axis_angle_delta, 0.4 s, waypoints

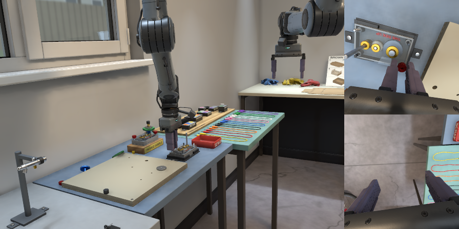R 508 -95 1100, 0 0 -100, 0 100 0, 94. L 260 314 850, -1 0 -100, -100 7 1, 20. Base. Camera -828 -188 1239, 89 40 -21, 40 -91 -6

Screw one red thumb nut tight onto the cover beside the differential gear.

right position: 0.0 0.0 0.0
left position: 0.0 0.0 0.0; rotation: 0.00 0.00 -1.00 48.5; gripper: 0.0
base: 0.0 0.0 0.0
